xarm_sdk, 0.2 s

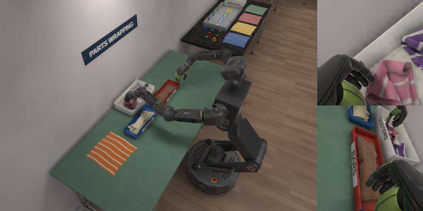R 494 -170 112, 1 0 -100, 51 86 1, 42, tips 15 18 124, 21 75 125, 4 75 125, -13 76 122, -28 78 109. L 748 227 62, 11 0 -99, -99 0 -11, 36, tips 15 -21 124, 21 -72 126, 4 -72 125, -12 -73 121, -27 -74 109. Base. Camera -155 1221 1407, 37 -58 -73, -85 -53 -1
right.set_servo_cartesian([494.4, -169.6, 112.2, 179.7, 0.3, 149.6])
right.set_gripper_position(369)
right.move_thumb(15.0, 18.3, 124.4)
right.move_index(21.2, 74.9, 125.3)
right.move_middle(3.9, 74.9, 125.3)
right.move_ring(-12.6, 75.6, 121.6)
right.move_little(-27.9, 77.5, 109.1)
left.set_servo_cartesian([747.6, 226.5, 62.0, -173.5, 0.2, -90.0])
left.set_gripper_position(320)
left.move_thumb(15.0, -21.0, 124.5)
left.move_index(20.9, -72.3, 125.5)
left.move_middle(3.7, -72.1, 125.1)
left.move_ring(-12.2, -72.7, 121.2)
left.move_little(-27.3, -74.3, 109.4)
base.move(0.0, 0.0, 0.0)

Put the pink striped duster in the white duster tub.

right.set_servo_cartesian([494.5, -169.3, 112.2, 179.7, 0.3, 149.6])
right.set_gripper_position(372)
right.move_thumb(14.9, 18.4, 124.4)
right.move_index(20.9, 75.8, 125.4)
right.move_middle(3.9, 75.6, 125.9)
right.move_ring(-12.9, 76.2, 121.5)
right.move_little(-27.9, 77.7, 109.1)
left.set_servo_cartesian([747.0, 226.2, 45.7, -173.4, 0.2, -90.0])
left.set_gripper_position(319)
left.move_thumb(15.1, -21.1, 124.5)
left.move_index(21.4, -72.1, 125.8)
left.move_middle(3.7, -72.6, 125.2)
left.move_ring(-12.6, -72.0, 121.7)
left.move_little(-27.4, -74.6, 108.7)
base.move(0.0, -0.1, 0.0)
